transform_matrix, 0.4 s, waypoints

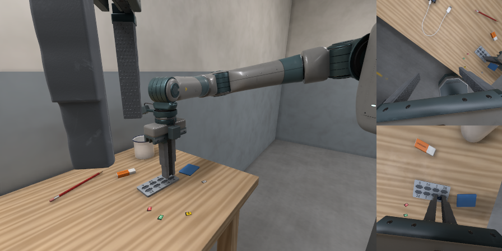R 679 -169 36, 0 0 -100, -73 -68 0, 15. L 718 167 291, 0 0 -100, 0 -100 0, 128. Camera 666 353 338, -10 -96 -27, -99 10 -1
right matrix: 0.684 -0.730 -0.004 0.679 -0.730 -0.684 0.004 -0.169 -0.006 0.000 -1.000 0.036; gripper: 0.015
left matrix: 1.000 0.001 -0.001 0.718 0.001 -1.000 0.002 0.167 -0.001 -0.002 -1.000 0.291; gripper: 0.128

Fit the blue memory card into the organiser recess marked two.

right matrix: 0.647 -0.763 0.007 0.702 -0.763 -0.647 0.004 -0.174 0.001 -0.009 -1.000 0.027; gripper: 0.013
left matrix: 1.000 0.001 -0.001 0.718 0.001 -1.000 0.001 0.167 -0.001 -0.001 -1.000 0.291
